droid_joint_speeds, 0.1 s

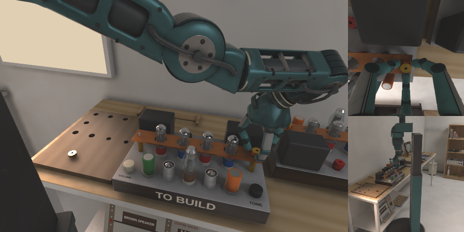R joints 92 54 33 32 -111 56, 114 -514 138, 1 0 -100, -80 -60 0, 30, tips 0 -24 152, 20 12 152, -20 12 152. Torso joints 756. Base. Camera -251 -203 497, 83 -19 -52, -21 -98 2

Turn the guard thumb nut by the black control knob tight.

[0.00, 0.04, -0.08, -0.01, 0.02, -0.05, 0.79, 0.000, 0.000, 0.000, 0.000, 0.000, 0.000, 0.006, -0.011, -0.007, 0.000, 0.000, 0.000, 0.00]
